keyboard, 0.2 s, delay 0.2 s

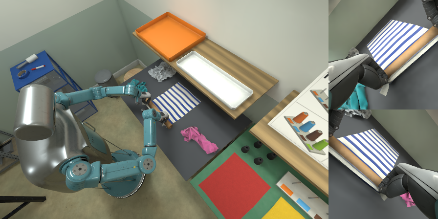R -148 1004 482, -15 98 -11, 79 18 59, 0, tips 11 44 123, 17 53 124, 4 54 124. L -272 1003 649, -15 98 -11, -79 -19 -59, 0, tips 12 -42 123, 17 -52 124, 5 -52 123. Base. Camera 1073, -11 86 50, 99 13 0

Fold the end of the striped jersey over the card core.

R> d7 f1 w6 k2 j2 L> d8 f1 w6 k2 j2
